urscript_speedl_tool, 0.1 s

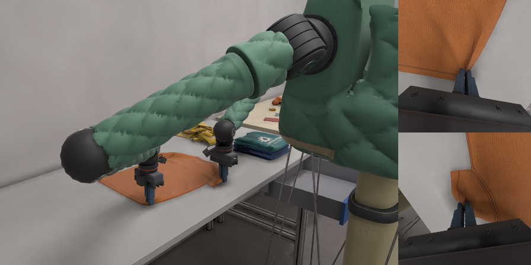R 102 658 1419, 0 100 0, -72 0 69, 5. L -177 659 1226, 0 100 0, 72 0 -70, 4. Base. Camera 1473, 0 31 95, 100 0 0

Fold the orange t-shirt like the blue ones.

speedl(in_tool([0.000, 0.000, 0.000, 0.00, 0.00, 0.00]), a=5) # right
rq_move(251) # right
speedl(in_tool([0.000, 0.000, 0.000, 0.00, 0.00, 0.00]), a=5) # left
rq_move(250) # left
set_base([0.000, 0.000, 0.00])
